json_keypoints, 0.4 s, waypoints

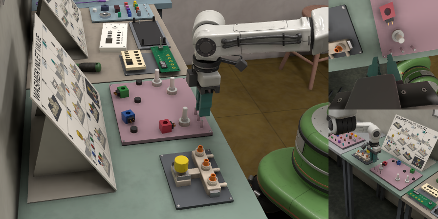R 746 5 76, 0 0 -100, -42 -91 0, 20. Base. Camera 1449 757 744, -51 -66 -55, -80 60 2
{"arm": {"points": [745.7, 4.4, 196.0, 754.2, 22.7, 76.0, 737.6, -13.2, 75.9]}, "base": [0.0, 0.0, 0.000]}

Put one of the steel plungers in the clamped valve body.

{"arm": {"points": [729.7, -13.6, 182.0, 738.2, 4.7, 62.0, 721.7, -31.2, 61.9]}, "base": [0.2, 0.0, 0.000]}
